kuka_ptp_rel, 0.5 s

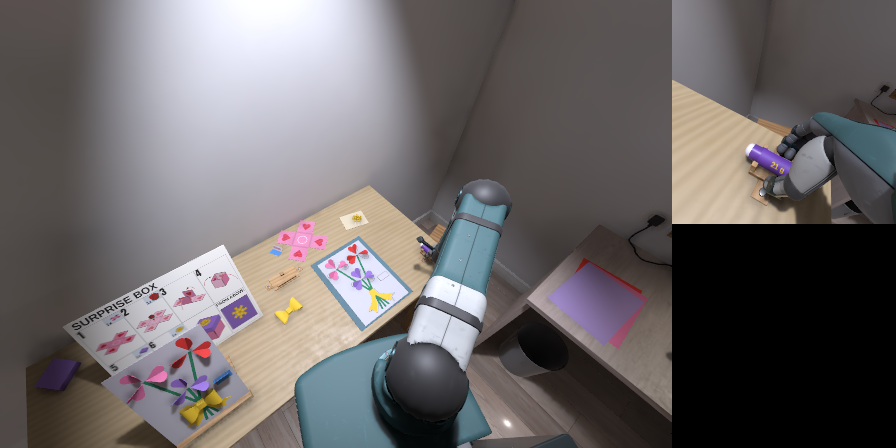R joints 44 74 95 -31 33, 497 -386 26, 34 12 -93, 34 -94 0, 38, tips 15 20 124, 21 72 126, 4 73 125. Torso joints 818. Base. Camera 13 152 962, 61 -17 -78, -28 -96 0

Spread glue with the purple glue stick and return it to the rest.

GRIP(21.5)
SET_thumb({thumb_x -0.1, thumb_y 5.1, thumb_z 0.1})
SET_index({index_x 0.0, index_y -6.9, index_z 0.1})
SET_middle({middle_x -0.1, middle_y -7.0, middle_z 0.0})
